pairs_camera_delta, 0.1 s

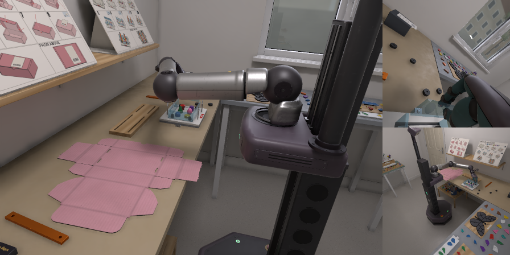R -6 -182 1378, 21 78 59, 60 -57 55, 0, tips 7 41 122, 24 50 125, 7 58 127, -10 43 56, -22 41 51. Base. Camera 1294, 7 -91 -42

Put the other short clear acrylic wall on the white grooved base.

position x=+2 y=+4 z=+2 thumb thumb_x=+6 thumb_y=+14 thumb_z=-5 index index_x=-2 index_y=-8 index_z=-3 middle middle_x=-1 middle_y=-9 middle_z=-4 ring ring_x=+0 ring_y=+0 ring_z=+0 little little_x=+1 little_y=-1 little_z=+1
